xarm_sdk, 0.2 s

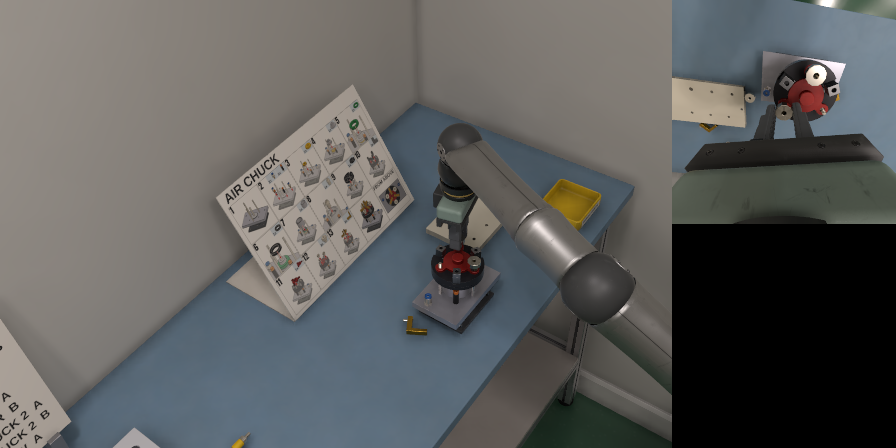R 654 125 152, 0 0 -100, -54 84 0, 24. Base. Camera -197 790 1256, 65 -31 -70, -51 -85 -9
arm.set_servo_cartesian([654.5, 124.8, 152.0, -179.8, -0.1, -147.0])
arm.set_gripper_position(184)
base.move(0.0, 0.0, 0.0)

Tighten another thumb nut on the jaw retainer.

arm.set_servo_cartesian([654.5, 124.7, 152.0, -179.8, -0.1, -147.3])
arm.set_gripper_position(99)
base.move(-0.1, 0.2, 0.0)
